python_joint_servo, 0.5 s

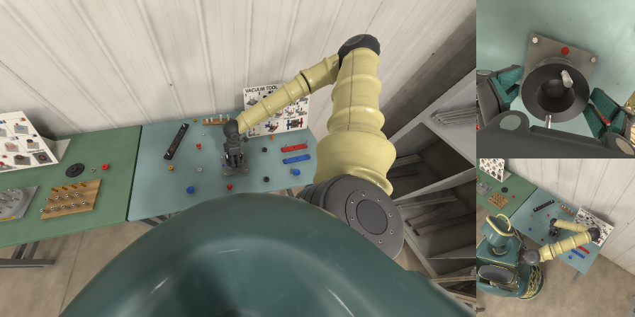R joints 104 58 43 127 74 58 1, 530 -283 62, 0 0 -100, -94 35 0, 112. Torso joints 826. Base. Head -33 57. Camera 110 -39 801, 46 -30 -84, -54 -84 0
arm.servo_j([1.811, 1.011, 0.752, 2.214, 1.285, 1.010, 0.016])
arm.gripper.move(0.112)
torso.move(0.826)
base.move(0.000, 0.000, 0.000)
head.move(-0.573, 0.988)

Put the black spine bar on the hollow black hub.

arm.servo_j([1.870, 0.948, 0.828, 2.209, 1.411, 1.069, 0.296])
base.move(0.000, 0.000, 0.001)
head.move(-0.572, 0.988)
